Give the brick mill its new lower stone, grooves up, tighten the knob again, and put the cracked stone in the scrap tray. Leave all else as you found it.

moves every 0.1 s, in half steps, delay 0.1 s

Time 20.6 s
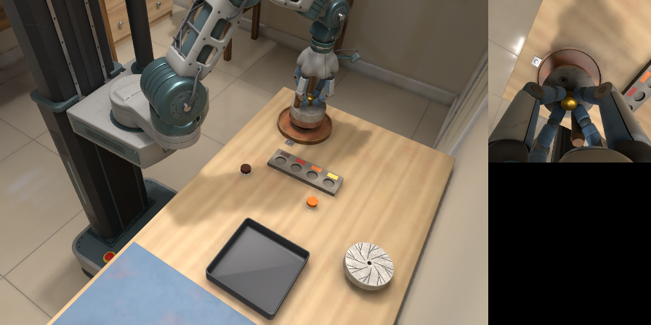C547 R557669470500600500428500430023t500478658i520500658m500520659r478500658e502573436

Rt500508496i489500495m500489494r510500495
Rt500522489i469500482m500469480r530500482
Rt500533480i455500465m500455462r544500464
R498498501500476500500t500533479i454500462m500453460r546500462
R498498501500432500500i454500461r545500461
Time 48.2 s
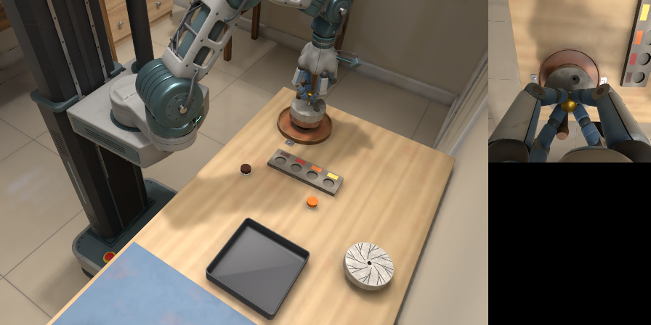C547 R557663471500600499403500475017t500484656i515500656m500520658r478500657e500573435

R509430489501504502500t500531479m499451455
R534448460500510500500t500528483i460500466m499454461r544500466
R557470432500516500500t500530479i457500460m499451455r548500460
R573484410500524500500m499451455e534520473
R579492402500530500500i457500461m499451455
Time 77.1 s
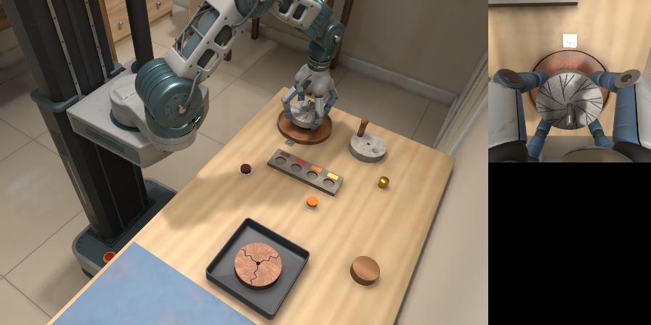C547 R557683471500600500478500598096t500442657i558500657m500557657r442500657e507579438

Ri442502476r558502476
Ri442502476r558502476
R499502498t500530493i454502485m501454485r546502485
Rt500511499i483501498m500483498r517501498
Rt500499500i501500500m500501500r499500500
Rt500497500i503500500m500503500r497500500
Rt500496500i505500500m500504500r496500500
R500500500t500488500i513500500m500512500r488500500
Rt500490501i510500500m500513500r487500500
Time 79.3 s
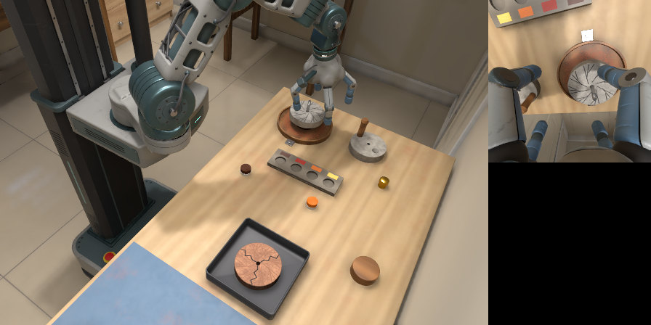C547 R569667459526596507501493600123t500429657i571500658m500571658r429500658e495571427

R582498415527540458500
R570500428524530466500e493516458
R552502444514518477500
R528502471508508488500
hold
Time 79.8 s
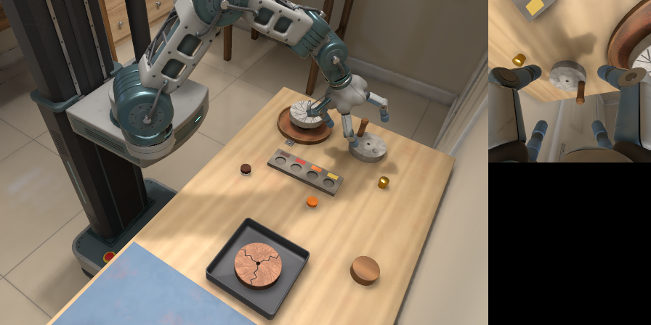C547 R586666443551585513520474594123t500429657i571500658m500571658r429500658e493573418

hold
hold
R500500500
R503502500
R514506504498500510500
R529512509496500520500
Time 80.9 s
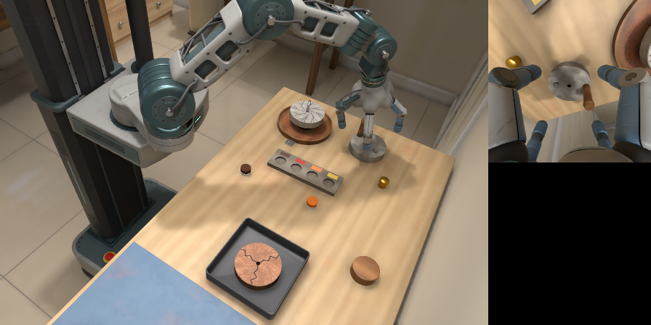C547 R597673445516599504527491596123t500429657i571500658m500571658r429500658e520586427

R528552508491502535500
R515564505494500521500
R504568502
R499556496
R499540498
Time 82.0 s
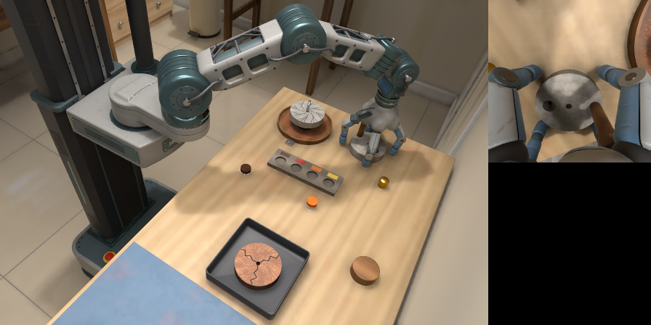C547 R601691446500600500528500596123t500429657i571500658m500571658r429500658e535601433

hold
Rt500506500m500495500r505500500
Rt500506500i495500500m500495500r505500500
Rt500506500i495500500m500495500r505500500
Rt500505500i495500500m500495500r505500500
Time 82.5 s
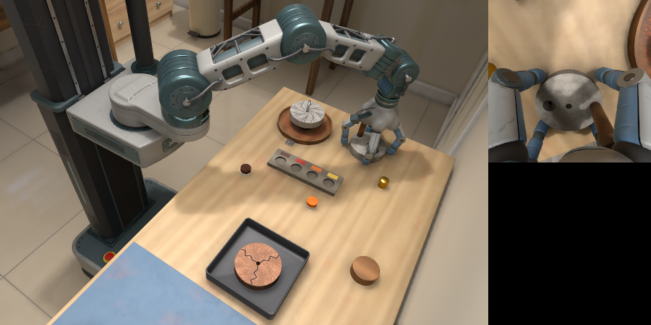C547 R601691446500600500528500596106t500439657i564500658m500564658r436500658e535601433

Rt500501500i495500500m500495500r505500500
R500500500i495500500m500495500r505500500
Ri495500500m500495500r501500500
Rt500502500i499500500m500499500r501500500
Rt500517499i477500497m500477497r524500497
Rt500532493i455500487m500455487r547500487
Rt500541488i441500476m500441476r560500476
hold
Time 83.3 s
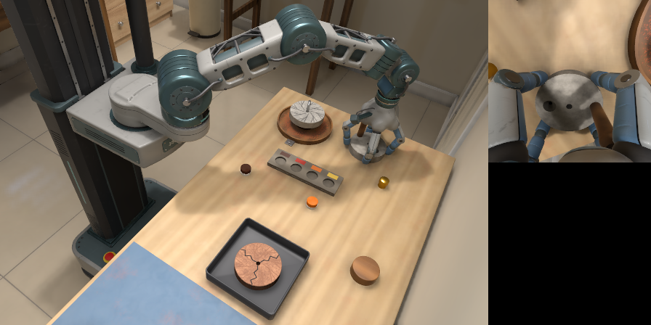C547 R601692446500600501528500596096t500442657i557500657m500558657r442500657e535601433

R500486500
R500462500
R498432501500488500500
R493408504500464500500
R485402507500444500500
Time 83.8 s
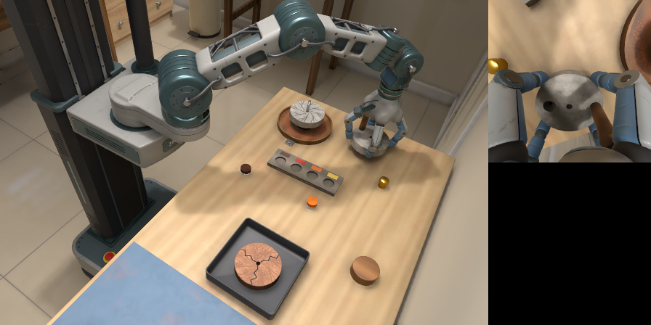C547 R600680447500600501517500599096t500442657i557500657m500558657r442500657e532595433

R475408514500430500500
R462422520500422500500
R451438526500420500500e455466497
R443454531498420501500
R438468533498420501500
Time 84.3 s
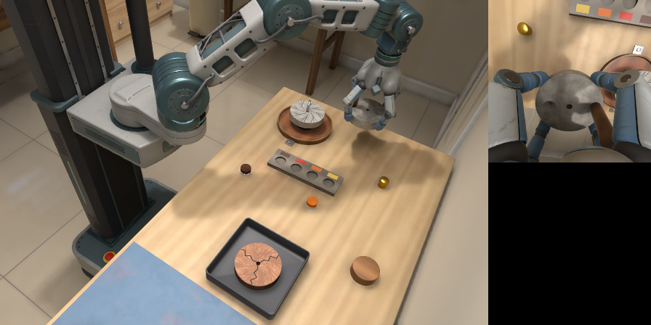C547 R590662452500600500450500586096t500442657i557500657m500558657r442500657e522585433

R435478535500420500500
R432486535500422500500
R431492536500422500500
R428496539500420503500
R425500542500422503500
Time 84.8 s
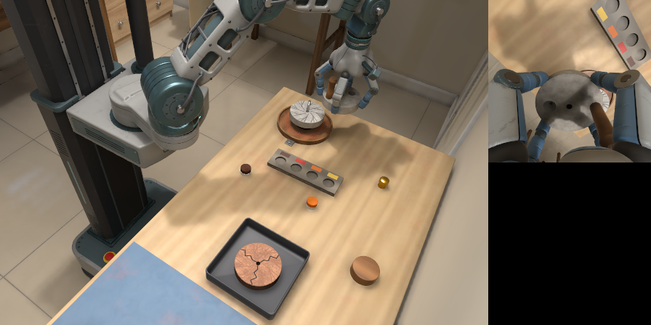C547 R572660462500600500405500530096t500442657i557500657m500558657r442500657e509577433

R421506543500428500500
R429514538500442500500
R453524525500462500500
R478524511501480502500
R491512502
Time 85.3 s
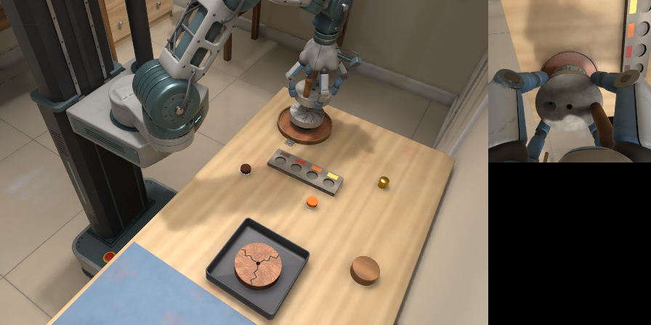C547 R558665470500600500401500485096t500442657i557500657m500558657r442500657e501574434

hold
hold
hold
R503504500
R501510502
R501514502
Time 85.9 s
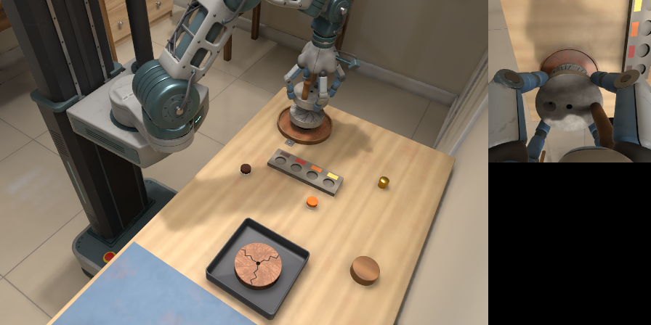C547 R558666470500600500401500485096t500442657i557500657m500558657r442500657e501575435

R500518500
R499528498e510516505
R500538500e511520506
R500534500
R500528500
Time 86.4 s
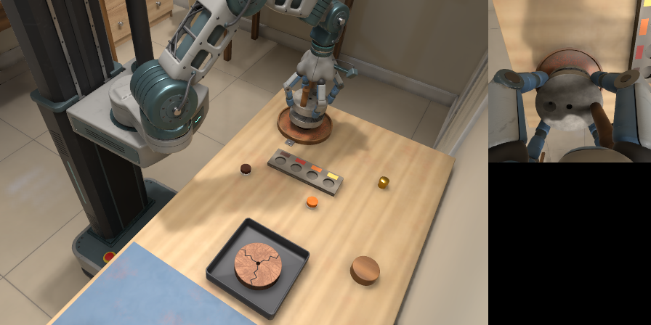C547 R558674470500600500401500485096t500442657i557500657m500558657r442500657e503578436

R500514500
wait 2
R500502500t500530493i454500486m499454486r547500486
Rt500511499i484500498m500483498r517500498
Rt500499500i501500500m500501500r499500500
Rt500497500i503500500m500503500r497500500
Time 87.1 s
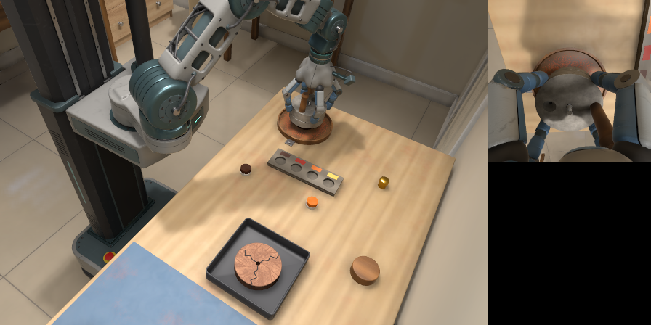C547 R558677471500600500401500485100t500440657i559500657m500560657r440500657e504579436

Rt500496500i504500500m500505500r495500500
Rt500491500i510500500m500509500r491500500
Rt500493500i508500500r493500500
Ri505500500m500504500r497500500
hold
R500498500
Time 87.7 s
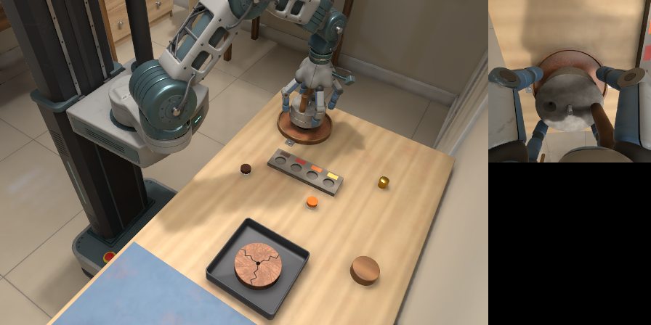C547 R558677471500600500401500485117t500432657i568500658m500568658r432500658e504579436

R500494500
R500476500
R499454498
R500432497500502497500
R505420490500508494500t500500501
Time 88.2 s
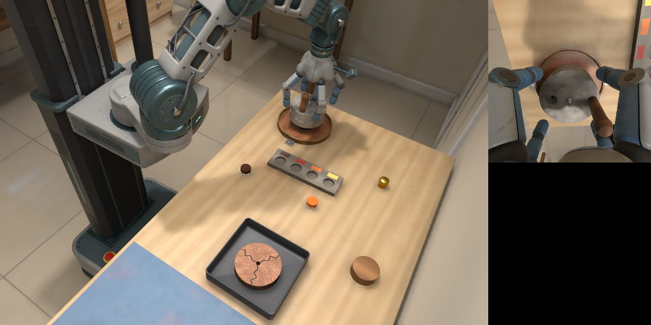C547 R558669470501600500401501486117t500432657i568500658m500568658r432500658e501576435

R516410473499516490500
R529408448500522484500
R542424424503528479500
R550446406504532478500
R558470393506534473500
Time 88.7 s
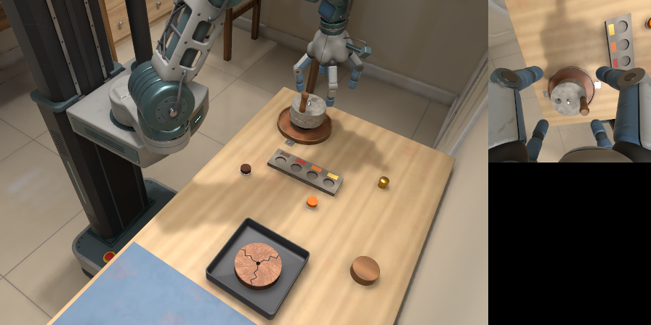C547 R566648455516599500402516507117t500432658i568500658m500568658r432500658e492569425

R560486389508536472500
R559500388510536472500
R560512389510534472500e489510457
R560532395513532473500e494516457
R555550402515530474500e504524459
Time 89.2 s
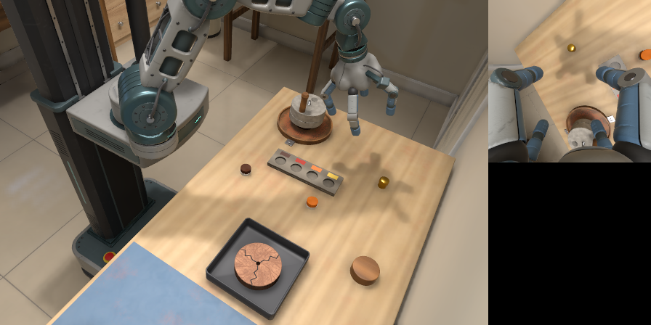C547 R583649426539592500415536539117t500432658i568500658m500568658r432500658e489570414

R544574419514526477500
R531588441511522480500
R516582470508516485500
R506564489505508490500
R500536500503504495500
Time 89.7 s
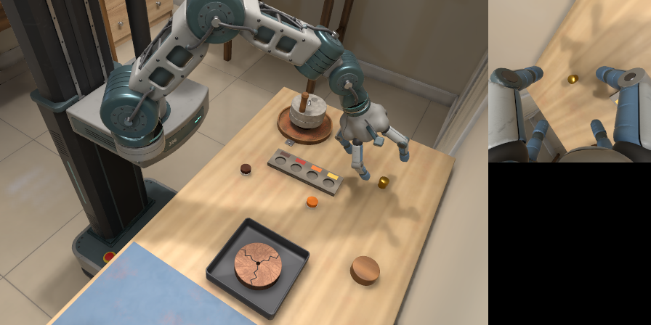C547 R590668413553585500430543556117t500432658i568500658m500568658r432500658e494577408

R498514501
hold
hold
hold
hold
R517508501499500511500t500511500i488500500m500488500r512500500
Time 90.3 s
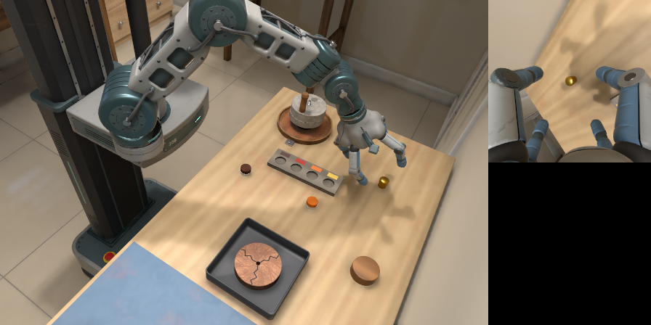C547 R590670413553585500430543557116t500432658i568500658m500568658r433500658e494577408

R534518502500500524500
R547526502500500537500t500511500i489500500m500488500r512500500
R548528500500500545500t500511500i488500500m500488500r512500500
R547532502498500549500t500512500i488500500m500488500r512500500
R542540503498500549500t500513500i488500500m500488500r512500500
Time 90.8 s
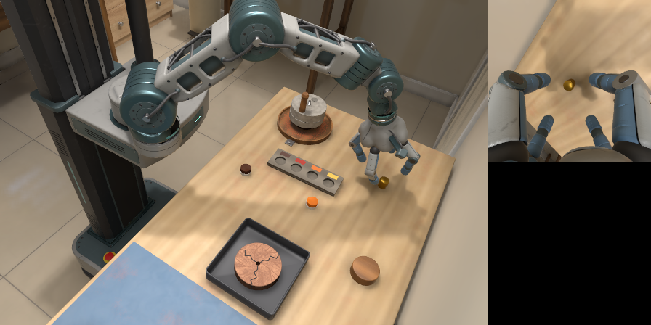C547 R600676413523597500420518557080t500451658i550500658m500550658r450500658e518589411

R531552502499500541500t500513500i487500500m500487500r513500500
R518562500499500530500t500505498i492500498m500492498r508500498
R507556499498500515500t500517494i474500491m500474491r526500491
R503544500498500504500t500506498i493500498m500493498r507500498
R500522500t500513497i482500494m500482494r518500494
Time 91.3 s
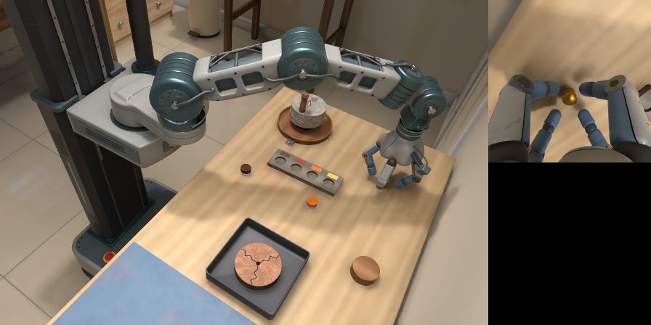C547 R604690413499600500417499556037t500470654i527500653m500527653r473500653e535605416

Rt500493503i510500504m500510504r490500504
R502500499
hold
hold
Rt500504501i497500501m500497501r503500501
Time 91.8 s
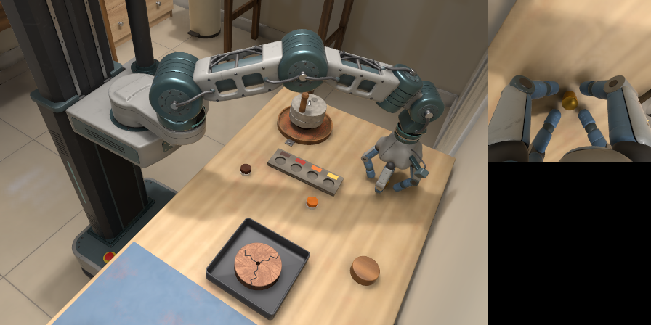C547 R604691413500600500417500556053t500464657i536500657m500536657r464500657e535605416

Rt500504500
Rt500505500i496500500m500496500r504500500
Rt500505500i495500500m500495500r505500500
Rt500505500i495500500m500495500r505500500
Rt500505500i495500500m500495500r505500500
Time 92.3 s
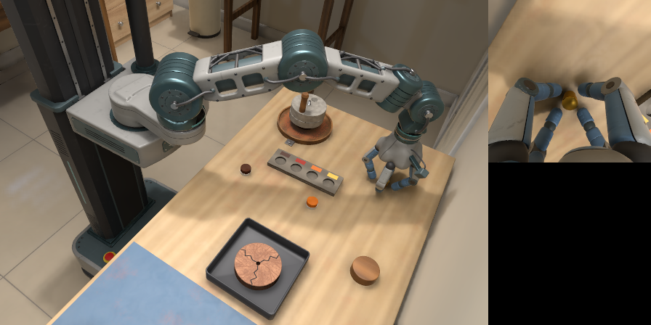C547 R604691413500600500417500556039t500471658i530500658m500529657r471500657e535605416

Rt500505500i495500500m500495500r505500500
Rt500505500i495500500m500495500r505500500
Rt500505500i495500500m500495500r505500500
Rt500505500i495500500m500495500r505500500
Rt500505500i495500500m500495500r505500500
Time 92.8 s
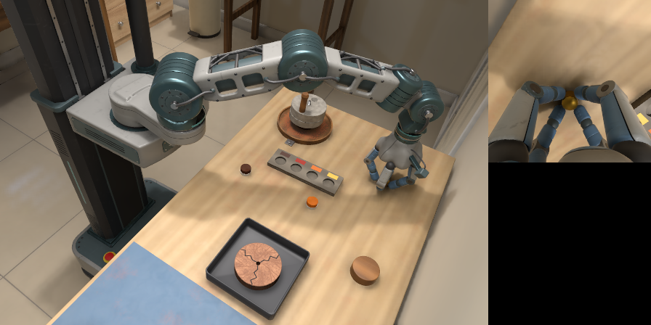C547 R604691413500600500417500557024t500479658i523500658m500522657r478500657e535605416

Rt500499500i499500500m500495500r505500500
Rm500500499r505500500
Rt500515492i479500489m500480489r519500489
Rt500526486i464500477m500466477r533500477
Rt500526484i461500473m500463474r536500473
R500486500t500525486r535500475
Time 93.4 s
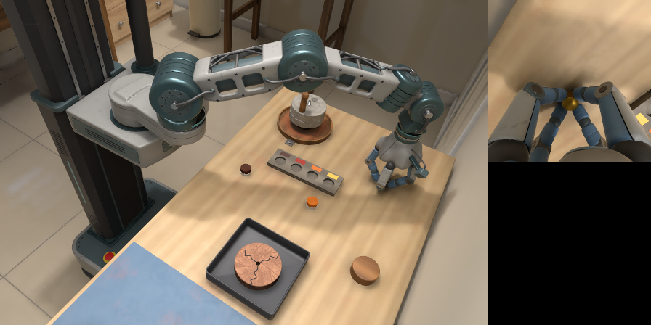C547 R604691413500600500417500556019t500481657i521500657m500519657r483500657e535605416

R500464500m500464475
R498440501500498500500
R497422503500494500500
R491410511500488500500t500528483i458500469m500460470r538500470
R481396524500482500500t500531480i454500464m500456465r542500465
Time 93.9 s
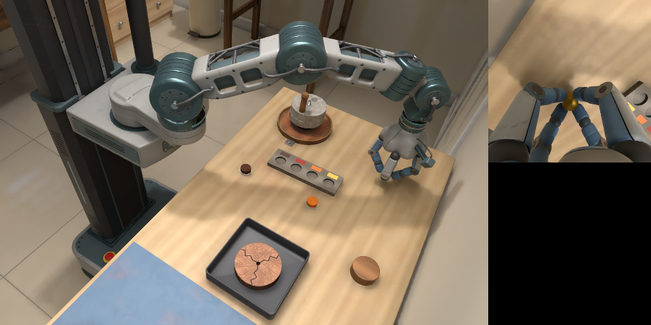C547 R604677414500600500416500554018t500481657i521500657m500519657r483500657e532598417

R466396543500478500500t500533477i451500458m500453460r545500460e461448513
R449408560498474501500
R435430575500470503500
R427450587501468502500
R423470591501468502500
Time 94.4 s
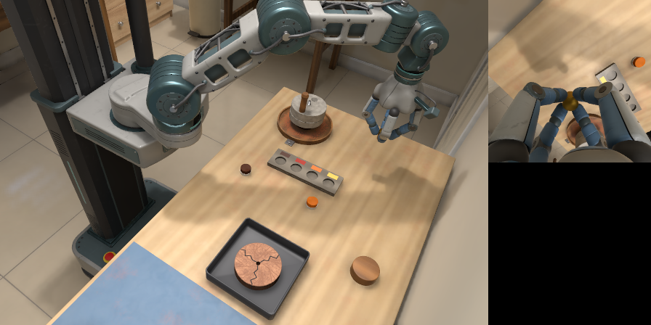C547 R592655428500600499406501534018t500482656i520500657m500519657r483500657e519583422

R420484594501468502500
R418496598500468503500
R419502599500468503500
R420504597501472502500
R420508597501476502500
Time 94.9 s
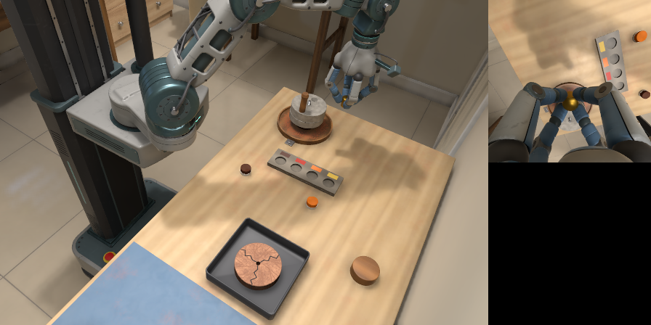C547 R572652454500600499400500505018t500482656i520500657m500519657r483500657e504574429

R428520584501480502500
R446536566501484502500
R468548539e496514514
R485552516
R497542503500498500500
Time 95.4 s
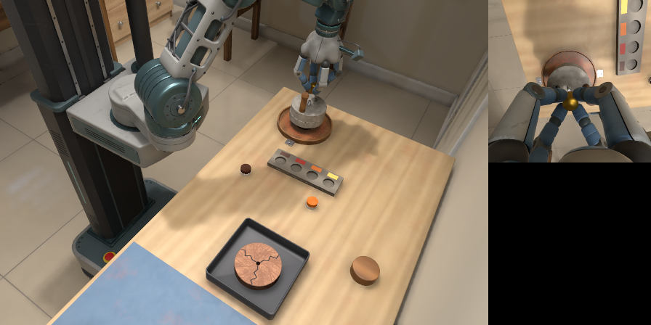C547 R558660471500600500400500492018t500482656i520500657m500519657r483500657e500574434

R502522499
hold
hold
hold
Ri451501457r545501461
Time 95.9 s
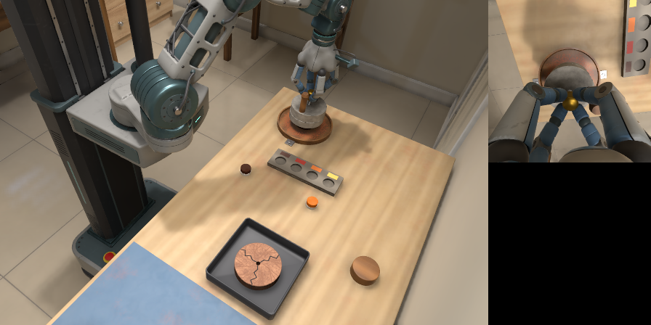C547 R558665471500600500400500491018t500482656i520500657m500519657r483500657e501575434

R500504500
R498512501
R498518501
R500518500
R500514500500526500500i451501457r544501461
R500506500500572500500i451501457r544501461
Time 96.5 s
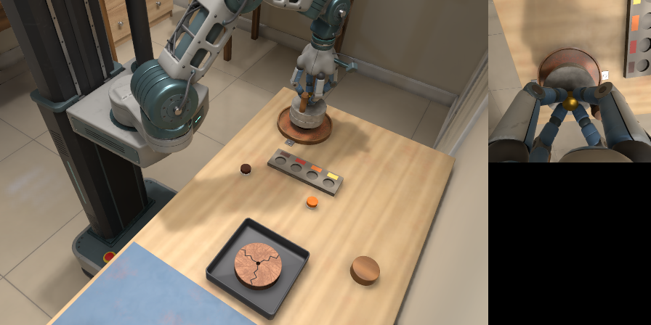C547 R557668471500600500400500493018t500482656i520500657m500519657r483500657e502576435

R499500498500606500500i451501457r545501461
R499500498500618500500i452501457r545501461
R499500498500620500500i452501457r545501461
R497500500500620500500i451501457r545501461
R497500500500620500500i452501457r545501461
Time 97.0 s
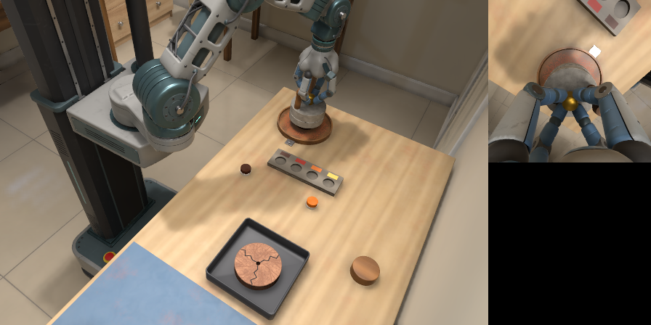C547 R558669471500600500437500578018t500482656i520500657m500519657r483500657e502575435

R497500500500618500500i452501457r545501461e499504498
R497500500500618500500i452501457r545502461
R496500501500620500500i452501457r545502461
R496500501500620500500i452502457r545502461
R497500503500618500500i452502457r545502461
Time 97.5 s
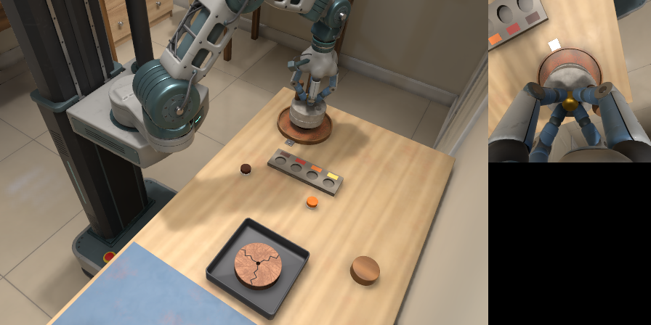C547 R558669470500600500548499588018t500482656i520500657m500519657r483500657e502575435

R497500503500618500500i452502457m500453459r545502461
R497500503501620502500i452502457r545502461e503504500
R497500503501620502500i452502457r545502461
R497500503500618500500i452502457r545502461
R498500504500618500500i452502457r545502461
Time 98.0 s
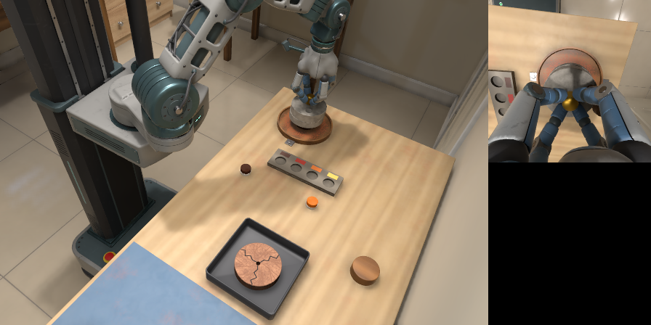C547 R557669470500600501600500510018t500482656i520500657m500519657r483500657e502575435

R500500503500618500500i452502457r545502461
R500500503501618502500i452502457r545502461
R500500503501620502500i452502457r545502461e503504500
R500500503500620500500i452502457r545502461
R501500502500618500500i452502457r545502461
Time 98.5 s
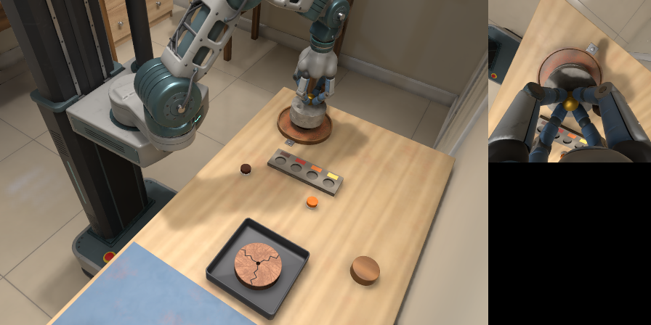C547 R557669470500600500546500411018t500482656i520500657m500519657r483500657e502574435

R501500502500618500500i452502457r545502461
R501498502502620499500i452502457r545502461
R500498500502620499500i452502457r545502461
R500498500502620499500i452502457r545502461e499502498
R500498500500594500500i451502457r544502461
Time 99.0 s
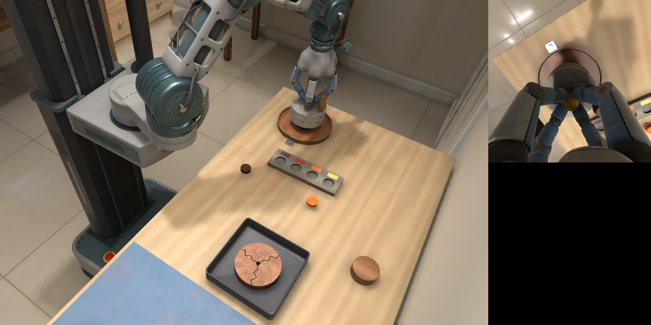C547 R557669471500600500454500411018t500482656i520500657m500519657r483500657e502574436

R502498499500548500500i451502457r544502462
Ri451502457r544502462
R499498498i451502457r545502462
Ri451502457r545502462
Rt500526484i460502470m499462471r536502473
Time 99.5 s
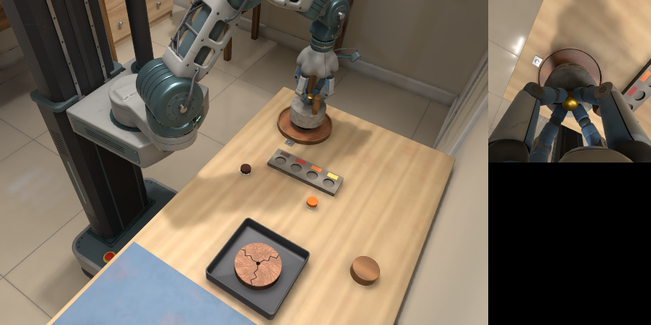C547 R557669471500600499428500430018t500482656i520500657m500519657r483500657e502574436

R500500497500498500500t500509496i485501493m500485493r514501493
R500500497500496500500t500499500i501500500m500501500r499500500
R500500497500494500500t500497500i503500500m500503500r497500500
R500500497500484500500t500496500i505500500m500505500r496500500
R499500498500448500500t500491500i508500500m500509500r490500500
R500500500500410500500t500491500r489500500
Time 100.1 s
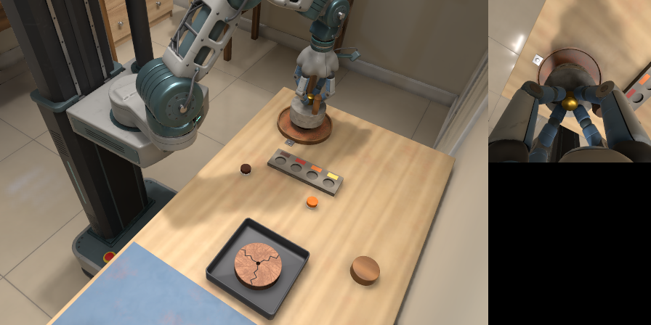C547 R557669470500600499436500423027t500477657i525500658m500523657r478500657e502574436

R498500501500390500500t500495500i504500500m500505500r493500500
R500500500500386500500r498500500
R500500500500386500500e496506495
R501500502500386500500t500500501
R500500500500386500500
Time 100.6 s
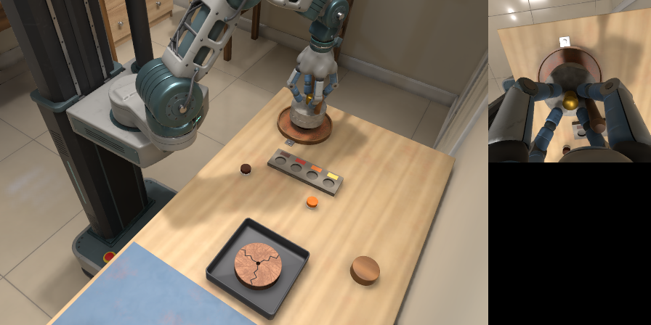C547 R557669470501600500529500404041t500470657i530500658m500530657r470500657e501575435

R503498503500386500500
R503498503500386500500
R501498502500386500500m500499501
R501500502500384500500
R501500504500384500500m500499500
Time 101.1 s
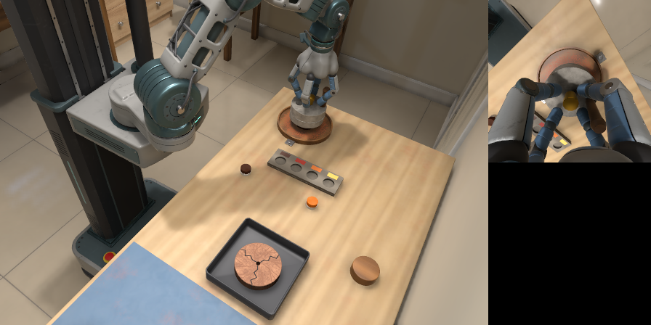C547 R557669470501600500597500476042t500470658i530500658m500531658r470500657e501574435

R500500506498384501500e503510503
R498498504498386501500
R497498503500386500500m500499500
R500500503500384500500
R498500504500384500500m500498499
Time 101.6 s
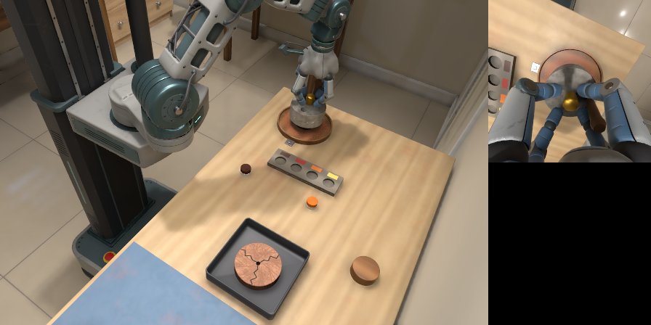C547 R558669470500600501570500571041t500470658i530500658m500530658r470500657e502575435

R497500503500384500500
R496500501499384498500
R497498500499386498500
R497498500500386500500
R498498501500386500500e500508500
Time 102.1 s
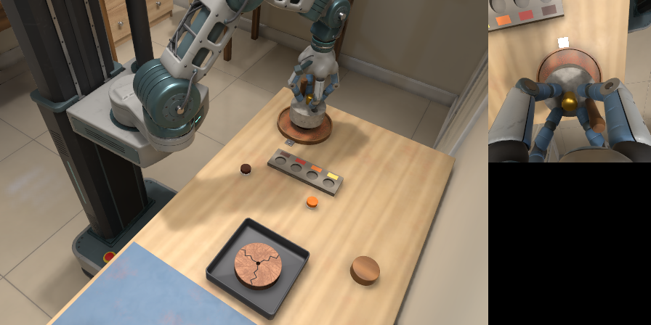C547 R558668471500600500474500596040t500470658i530500658m500529657r470500657e502575435

R497500500500386500500
R496500498500386500500m500501500
R499498498500384500500
R499498498499384498500
R499500498499386498500
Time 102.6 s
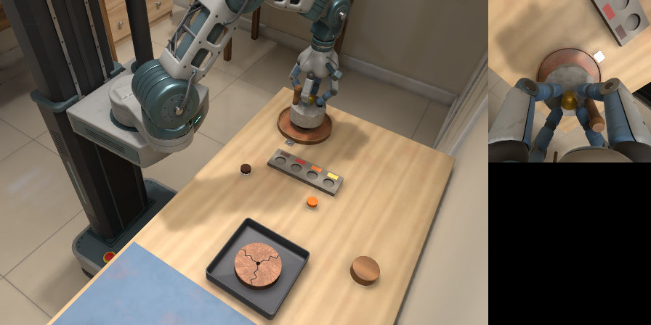C547 R557668471499600500403500526040t500470658i530500658m500529657r470500657e502575435

R499500498500394500500
R500500497500432500500
R500500497500474500500
Rm500500501
hold
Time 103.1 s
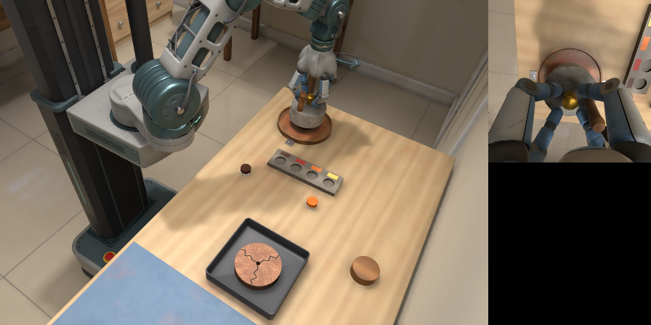C547 R557668471500600499406500465041t500470658i530500658m500530657r470500657e502575435

hold
Rt500506500i495500500m500495500r505500500
Rm500494500
Rt500506500i495500500m500494500r505500500
R502500499t500506500i495500500m500493499r505500500
Rt500506500i495500500m500493499r505500500
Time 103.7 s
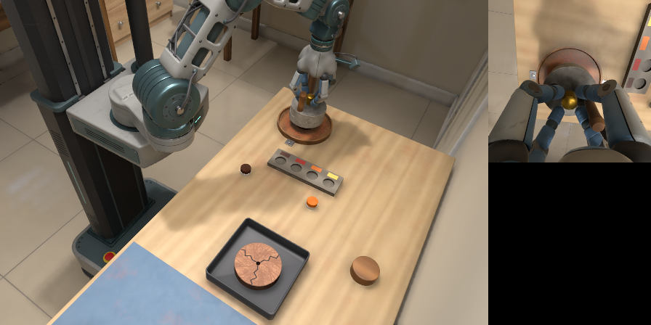C547 R557668471500600499406500466031t500476658i525500658m500526659r475500657e501575435

Rt500501499i495500500m500492499r505500500
Rt500500499i499500500m500493499r505500500
Rm500493499r505500500
Rm500493499r500500499
Rt500508497i487500495m500488495r511500495
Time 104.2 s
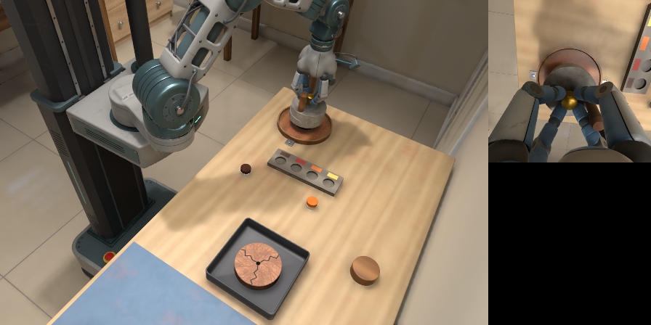C547 R557668471500600499406500466021t500479657i521500658m500519658r481500657e501575435

Rt500521489i468500481m500469480r530500481
Rt500532479i454500464m500455462r545500464
R502498499500524500500t500534476i451500458m500452456r547500458
R502498499500568500500t500533477i452500459m500453458r547500459
R502498499502602499500e500506497
R502498499502614499500
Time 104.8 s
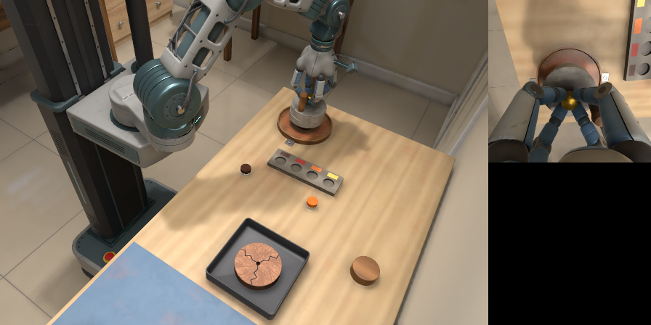C547 R557669471500600499400500507018t500480656i519500657m500517658r482500657e502575435

R500498497500616500500
R500498497500618500500
R500498497500618500500
R499498498500618500500
R499498498500616500500
